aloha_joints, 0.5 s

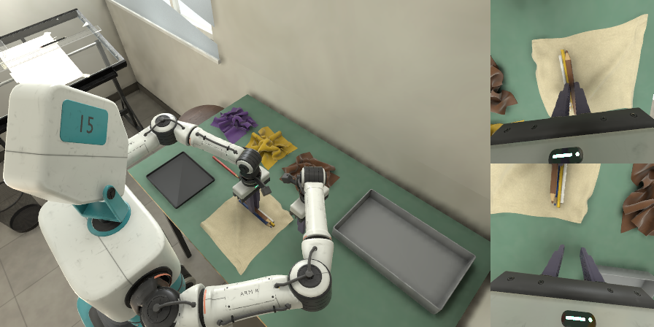R joints 98 38 -101 81 -83 85 -48, 539 -232 73, 0 0 -100, 100 1 0, 40. L joints 93 2 -98 75 95 -84 -18, 473 -42 45, 0 0 -100, -100 -1 0, 12. Torso joints 274. Base. Camera 82 -532 1025, 40 52 -76, 74 -67 -7
[1.631, 0.041, -1.703, 1.302, 1.661, -1.464, -0.314, 0.10, 1.714, 0.671, -1.754, 1.422, -1.449, 1.492, -0.846, 0.31, 0.274, 0.000, 0.000, 0.000]

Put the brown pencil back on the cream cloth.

[1.601, 0.032, -1.717, 1.292, 1.637, -1.441, -0.312, 0.08, 1.714, 0.671, -1.754, 1.422, -1.449, 1.492, -0.846, 0.31, 0.274, 0.000, 0.000, 0.000]
